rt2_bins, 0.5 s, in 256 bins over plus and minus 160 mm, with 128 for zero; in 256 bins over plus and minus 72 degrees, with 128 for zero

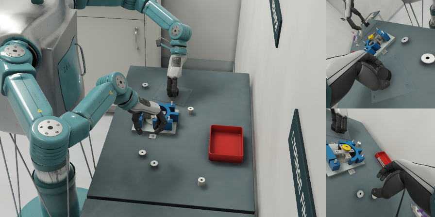R 420 -172 111, 0 0 -100, 94 34 0, 36, tips 15 21 124, 24 72 125, 7 72 125. L 463 178 22, 0 0 -100, 0 100 0, 37, tips 15 -21 124, 24 -72 125, 6 -72 125. Base. Camera 600 -1296 1062, -9 79 -61, 99 12 0

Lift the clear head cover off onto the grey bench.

0 128 209 128 128 129 93 160 128 128 128 128 128 128 128 128 128 128 128 138 128 128 128 143 127 142 131 129 119 130 128 120 130 128 128 128
